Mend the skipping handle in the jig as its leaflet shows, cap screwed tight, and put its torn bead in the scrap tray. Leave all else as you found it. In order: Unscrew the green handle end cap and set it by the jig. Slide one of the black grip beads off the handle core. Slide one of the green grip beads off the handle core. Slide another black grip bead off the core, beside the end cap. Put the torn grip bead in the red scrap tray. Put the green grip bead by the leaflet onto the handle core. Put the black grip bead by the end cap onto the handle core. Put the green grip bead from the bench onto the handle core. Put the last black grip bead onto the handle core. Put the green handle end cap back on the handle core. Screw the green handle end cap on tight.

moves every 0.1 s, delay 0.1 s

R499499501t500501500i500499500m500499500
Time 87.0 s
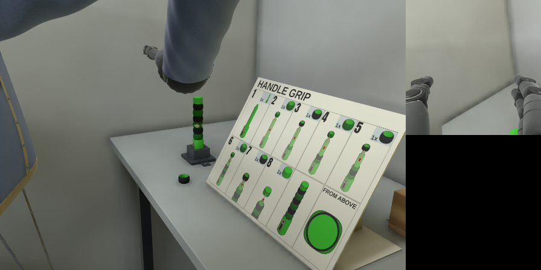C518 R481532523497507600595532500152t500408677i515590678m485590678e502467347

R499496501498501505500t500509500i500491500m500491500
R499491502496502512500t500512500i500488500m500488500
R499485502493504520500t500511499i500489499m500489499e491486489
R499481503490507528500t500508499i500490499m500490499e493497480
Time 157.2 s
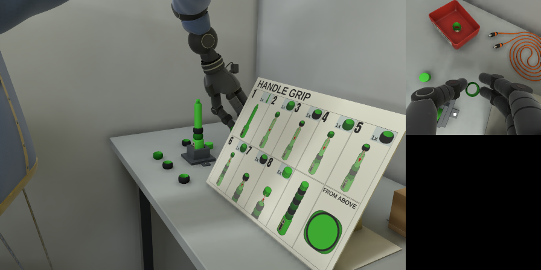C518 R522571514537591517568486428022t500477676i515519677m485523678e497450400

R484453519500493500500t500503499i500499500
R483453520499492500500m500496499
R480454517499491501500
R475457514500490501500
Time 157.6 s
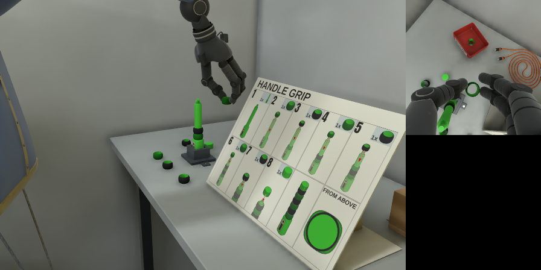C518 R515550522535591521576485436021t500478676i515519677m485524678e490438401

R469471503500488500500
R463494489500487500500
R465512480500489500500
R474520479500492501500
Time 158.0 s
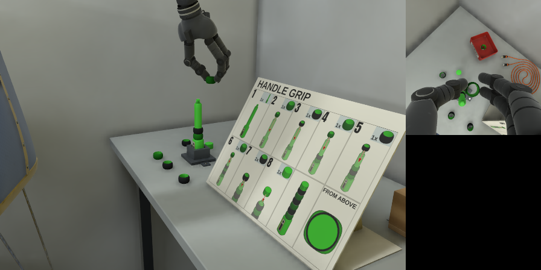C518 R501542521531591527586485451021t500478676i515519677m485523678e488435394

R484517485500495501500
R493508494
R497501500
hold
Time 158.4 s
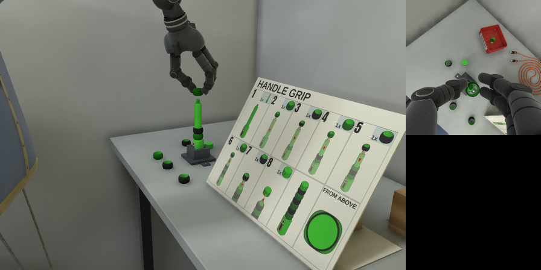C518 R496548516529591529589486456021t500478676i515519677m485523678e490437391

hold
R500508501e503504502
R500518502e506509505
R499523502
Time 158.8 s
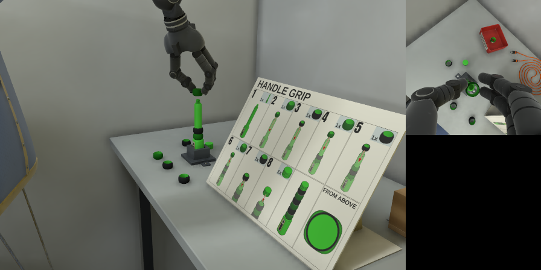C518 R496550516529591529589486456021t500478676i515519677m485523678e491438392

R498525502
R498530501
R498535500
R498532500
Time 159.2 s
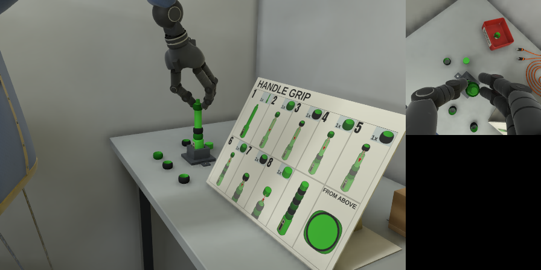C518 R496563517529591528589486456021t500478676i515519677m485523678e495446396

R499524501t500502499m500497499
R499512501500498500500t500501500m500499500
R498503501500496500500t500499500i500501500m500501500
Rt500498500i500503500m500502500
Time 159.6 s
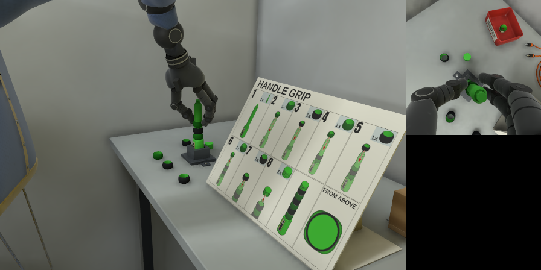C518 R496572517528591529590486458021t500477676i515519677m485524678e498450397

Rt500496500i500504500m500503500
Rt500495500i500505500m500504500
Rt500494500i500507501m500505500
Ri500507501m500502500
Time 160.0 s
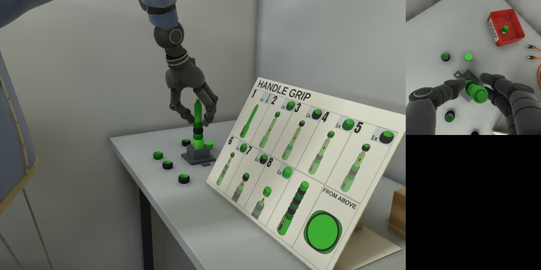C518 R495572517528591529590486459030t500473676i515523677m485527678e498450396

Rm500501500
R499489501
R499474501e493485492
R499462500e489478489
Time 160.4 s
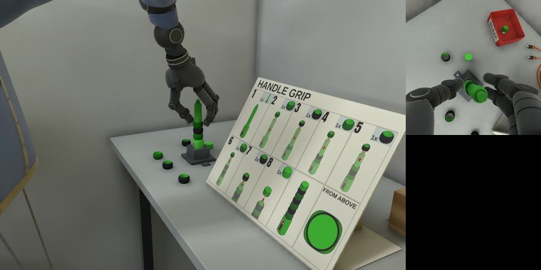C518 R496569517528591530590486459037t500470676i515529678m485529678e496447395

R499456500e487477488
R497458507501500499500e487480494
R494463516502500498500e488483503
R489475529503500497500e491489518
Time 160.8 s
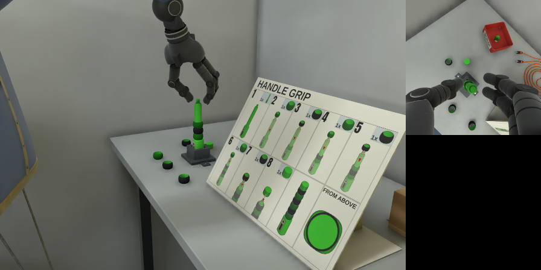C518 R495551518529591531590486459037t500470676i515529678m485529678e490437393

R484491542505501495500e493497534
R482510546507501494500e497507541
R483527540508501493500
R487540528509501493500
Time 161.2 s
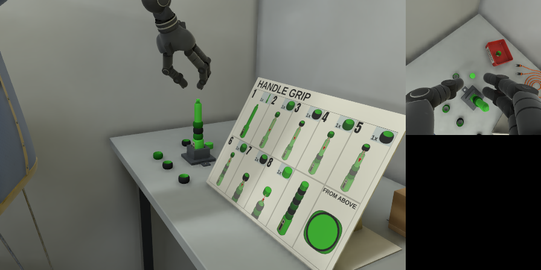C518 R489550535535586537588482457037t500469676i515529678m485529678e488439409

R491549517509501493500
R493553510508501494500
R493553508508501494500
R494546507507501495500e509531523
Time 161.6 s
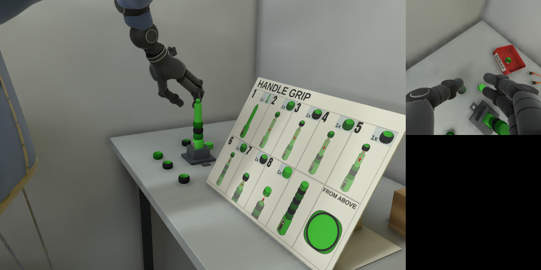C518 R486571543543578546586480453037t500469676i515529678m485529678e492452422

R495536506505500496500
R496522503503500497500
hold
hold
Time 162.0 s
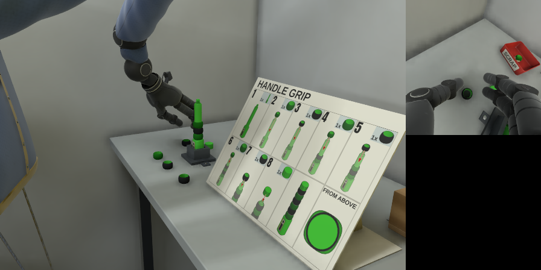C518 R485584545548572550584478451037t500469676i515529678m485529678e494459428

hold
hold
R500510500
R500520501t500502500i500498500m500498500
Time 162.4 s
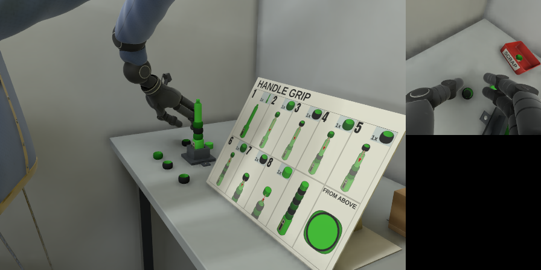C518 R485584545548572550584478451037t500469676i515529678m485529678e494460428

R500523501
R499521500
R499516499t500502500i500497500m500497500
R498511500t500504500i500496500m500495500
